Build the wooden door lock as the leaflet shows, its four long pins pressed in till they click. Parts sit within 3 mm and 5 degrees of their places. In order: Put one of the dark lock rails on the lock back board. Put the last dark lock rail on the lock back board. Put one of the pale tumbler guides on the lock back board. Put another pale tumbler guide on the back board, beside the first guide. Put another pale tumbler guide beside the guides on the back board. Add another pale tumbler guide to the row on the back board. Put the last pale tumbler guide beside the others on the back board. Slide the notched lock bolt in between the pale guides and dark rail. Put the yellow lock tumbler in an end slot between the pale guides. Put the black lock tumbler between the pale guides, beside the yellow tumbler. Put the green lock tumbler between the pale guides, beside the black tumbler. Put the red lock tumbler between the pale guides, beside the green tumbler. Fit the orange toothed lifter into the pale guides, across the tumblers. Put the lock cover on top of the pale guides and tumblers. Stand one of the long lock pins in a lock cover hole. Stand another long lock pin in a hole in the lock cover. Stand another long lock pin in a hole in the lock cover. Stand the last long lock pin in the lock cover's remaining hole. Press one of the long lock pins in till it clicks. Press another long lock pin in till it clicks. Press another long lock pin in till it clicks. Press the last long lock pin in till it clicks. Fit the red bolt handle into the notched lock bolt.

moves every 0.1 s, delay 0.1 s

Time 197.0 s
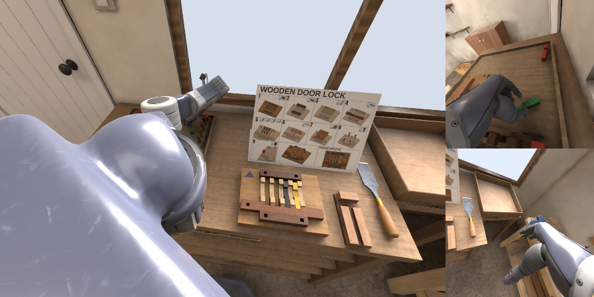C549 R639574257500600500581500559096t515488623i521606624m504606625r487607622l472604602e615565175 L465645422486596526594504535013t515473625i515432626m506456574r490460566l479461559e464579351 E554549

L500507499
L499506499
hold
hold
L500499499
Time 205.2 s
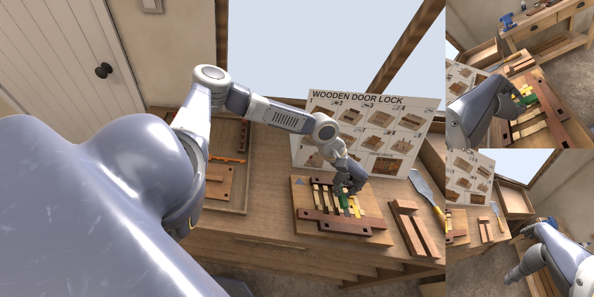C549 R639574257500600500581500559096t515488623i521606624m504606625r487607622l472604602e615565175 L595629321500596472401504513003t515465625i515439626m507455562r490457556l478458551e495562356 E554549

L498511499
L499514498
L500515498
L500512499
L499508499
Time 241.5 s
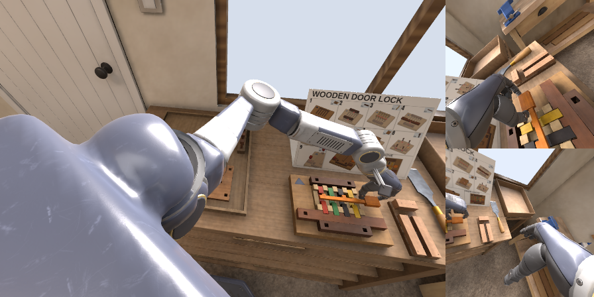C549 R639574257500600500581500559096t515488623i521606624m504606625r487607622l472604602e615565175 L623639323504600496401504512023t515480624i515428625m506455563r490458556l478458551e522566345 E554549

L499508500
L499506500
L499503499
hold
hold
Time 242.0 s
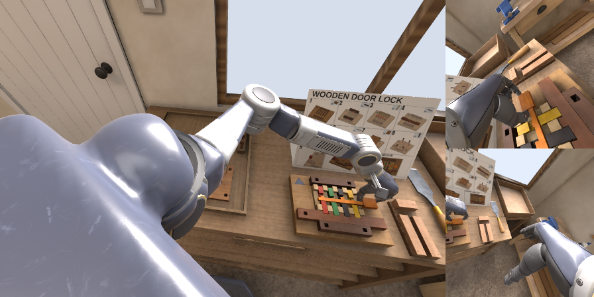C549 R639574257500600500581500559096t515488623i521606624m504606625r487607622l472604602e615565175 L623643323503600496401504512023t515480624i515427625m506455563r490458556l478458551e523568344 E554549

L499500500t501492499i501508499m500500499
Lt500497500i500503500m500500499
Lt500501500i500499500m500500501
Lt500502500i500498500m500500501
Lt500503500i500497500
Lt500504500i500497500
Lt500503500
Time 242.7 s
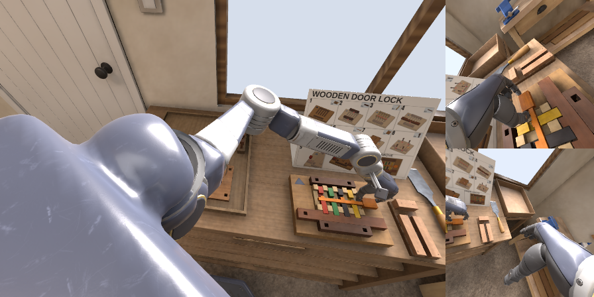C549 R639574257500600500581500559096t515488623i521606624m504606625r487607622l472604602e615565175 L623643323503600496401504512027t515482624i515425625m506455564r490458556l478458551e523568344 E554549

Li500498500m500501505r500502503l500500503
Lm500500506r500502506l501502505
L498498499i500499500m500500506r500501505l501503506
L498496499m500500506r500500503l500501503
L499494500r500500502l500500502
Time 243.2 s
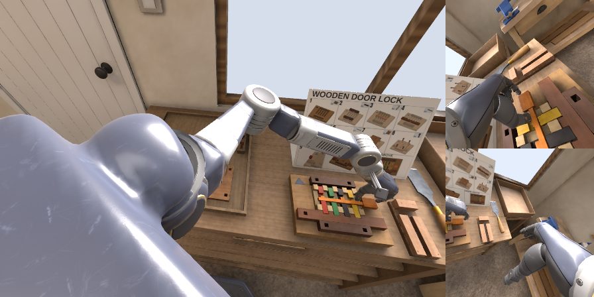C549 R639574257500600500581500559096t515488623i521606624m504606625r487607622l472604602e615565175 L623643323503600496401504512031t515485624i515422625m506456569r490460561l479460556e523568344 E554549

L499493500r500500502l500500502
L498491500l501501503
L498489500m500500501r500500502
L499492500r500500502
hold
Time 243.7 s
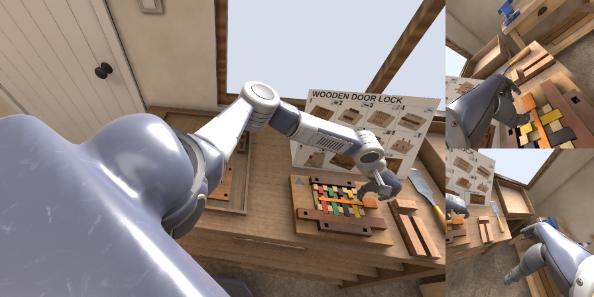C549 R639574257500600500581500559096t515488623i521606624m504606625r487607622l472604602e615565175 L623639323504600496401504512031t515485624i515422625m506456574r490460564l479461559e522566345 E554549

L499499499r500500502
hold
Li500499500
Lt500503501i501495501m500500504
Lt500511501i503486501m499497521
Lt500520500i505482500m498476542
Lt500523498i506478498m499452544
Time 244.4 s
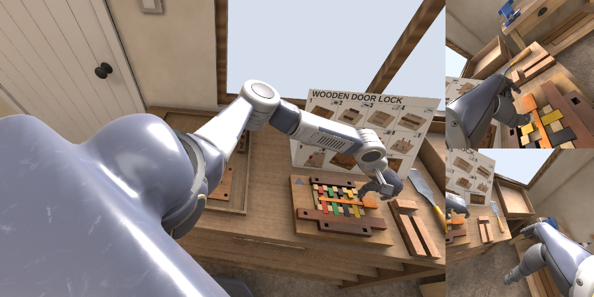C549 R639574257500600500581500559096t515488623i521606624m504606625r487607622l472604602e615565175 L623638323503600496401504512037t515488625i516416626m506457580r491460566l479461560e522566345 E554549

Lt501518498i506485498m501442530
Lm502462510
Lm501479501
Lt500501500
hold
